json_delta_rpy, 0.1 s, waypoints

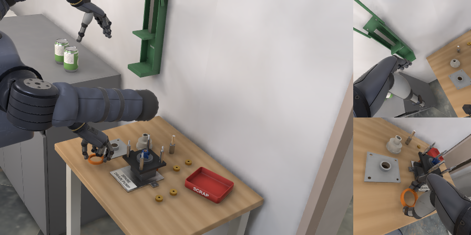R 383 -9 40, 0 0 -100, 80 -60 0, 49, tips 15 14 124, 23 77 125, 6 78 125, -10 43 56, -22 42 51. L 479 181 403, 0 0 -100, -100 0 0, 96, tips 15 12 123, 21 -106 124, 4 -106 125, -13 -107 122, -28 -104 102. Camera -302 -1082 958, 61 62 -50, 76 -64 12

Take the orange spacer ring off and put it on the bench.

{"right": {"position": {"x": 0.0, "y": 0.0, "z": -24.0}, "rotation": {"roll": 0.1, "pitch": -0.1, "yaw": 0.1}, "grip": 0.36, "thumb": {"thumb_x": 1.2, "thumb_y": 14.0, "thumb_z": -2.0}, "index": {"index_x": -0.3, "index_y": -6.3, "index_z": -1.5}, "middle": {"middle_x": -0.1, "middle_y": -7.5, "middle_z": -2.0}, "ring": {"ring_x": -0.1, "ring_y": 0.2, "ring_z": -0.1}, "little": {"little_x": 0.7, "little_y": -0.8, "little_z": 0.4}}, "left": {"position": {"x": 0.2, "y": -0.2, "z": 0.6}}}
